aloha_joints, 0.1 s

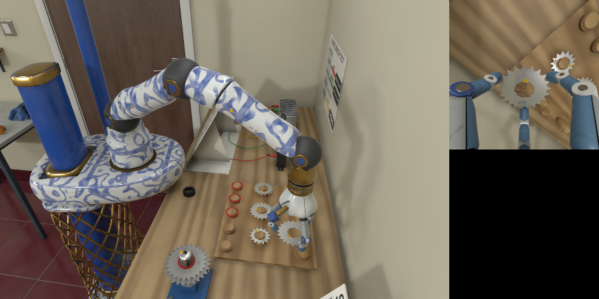R joints 37 53 10 66 -10 60 -125, 565 -310 940, 1 0 -100, -16 99 -1, 83, tips 0 -49 146, 43 25 146, -43 25 146. Torso joints 585. Base. Camera 403 -838 1553, -2 84 -55, 100 0 -3
[0.648, 0.932, 0.181, 1.160, -0.167, 1.055, -2.190, 0.58, 0.000, -0.049, 0.146, 0.043, 0.025, 0.146, -0.043, 0.025, 0.146, 0.585, 0.000, 0.000, 0.000]

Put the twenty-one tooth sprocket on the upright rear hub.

[0.715, 0.808, 0.162, 1.346, -0.142, 1.000, -2.145, 0.48, 0.000, -0.043, 0.146, 0.035, 0.020, 0.146, -0.035, 0.020, 0.145, 0.585, 0.000, 0.000, 0.000]
